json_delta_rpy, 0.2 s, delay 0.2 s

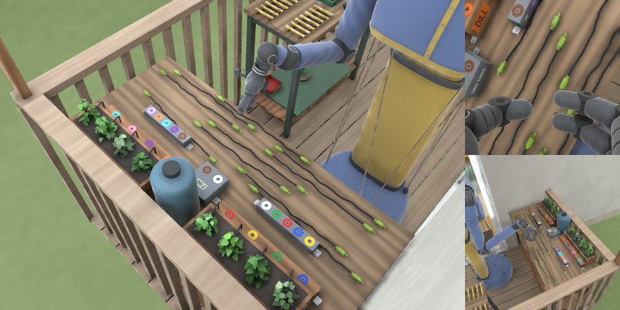R 578 -398 978, 33 -12 -94, -87 -43 -25, 24, tips 0 -24 158, 15 23 160, -15 23 160. Base. Camera 1377 342 2195, -41 -41 -81, -70 71 0

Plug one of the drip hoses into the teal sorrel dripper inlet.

{"arm": {"position": {"x": -5.4, "y": -1.5, "z": -3.5}, "rotation": {"roll": 0.6, "pitch": 0.2, "yaw": -0.8}}}
